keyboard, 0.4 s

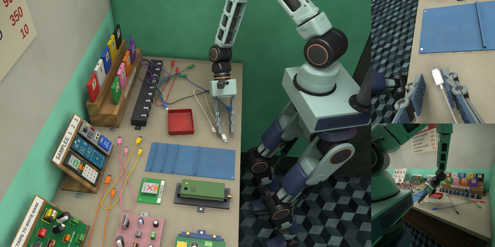R 155 1003 978, 8 77 -63, -99 1 -12, 32. Base. Camera 1044, 0 71 71, 100 0 0

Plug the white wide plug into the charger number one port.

> a3 f3 s3 x3
